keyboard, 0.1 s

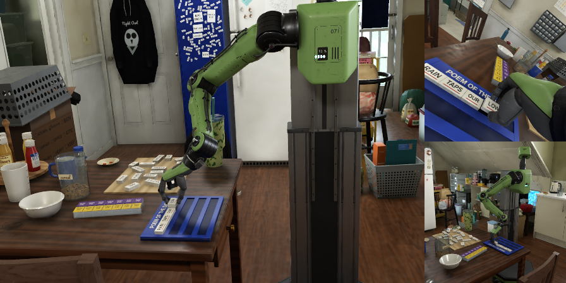R -175 609 1414, -9 100 1, -98 -9 17, 22, tips 15 28 124, 24 65 125, 6 65 125, -10 44 56. Base. Camera 653, -2 28 96, 100 7 0

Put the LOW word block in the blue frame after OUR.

> f2 x15
